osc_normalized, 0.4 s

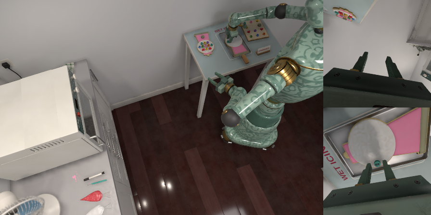R 515 -142 45, 1 0 -100, -83 55 -1, 32. L 365 279 171, 97 -13 -19, 13 99 0, 52. Base. Camera 0 1020 1428, 34 -26 -91, -73 -68 -8

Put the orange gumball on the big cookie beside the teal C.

[-0.289, -0.417, 0.056, 0.003, -0.004, -0.212, 0.41, 0.000, 0.000, 0.000, 0.000, 0.000, 0.000, 0.06, 0.000, 0.000, 0.000]
